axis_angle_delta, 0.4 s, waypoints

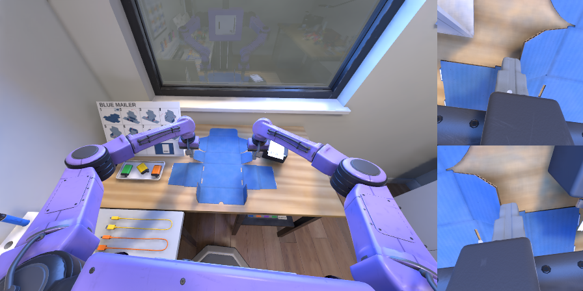R 599 -143 49, 0 -1 -100, 5 -100 1, 0. L 584 193 48, 0 1 -100, 5 -100 -1, 0. Base. Head 5 50. Camera 126 7 684, 64 6 -76, 9 -100 0

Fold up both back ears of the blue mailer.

right position: -0.2 4.1 2.1; rotation: 0.96 0.14 0.24 0.8
left position: 0.2 -4.1 2.1; rotation: -0.97 0.05 -0.25 0.8
base: 0.0 0.0 0.0
head: 0.0 0.1
